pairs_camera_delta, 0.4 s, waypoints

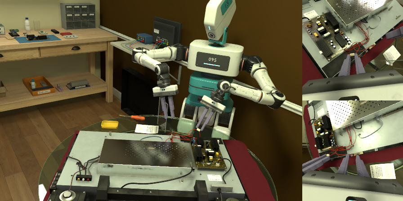R 100 85 1533, 17 97 17, -89 7 45, 27. L 267 147 1532, -47 88 11, -81 -48 33, 17. Base. Camera 888, 6 -91 -42

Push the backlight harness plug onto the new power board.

R: position x=-4 y=-12 z=-1 rotation rx=-9.7 ry=-13.8 rz=-0.4 | L: position x=+14 y=+6 z=-8 rotation rx=+10.2 ry=-6.6 rz=-12.1 grip=-17
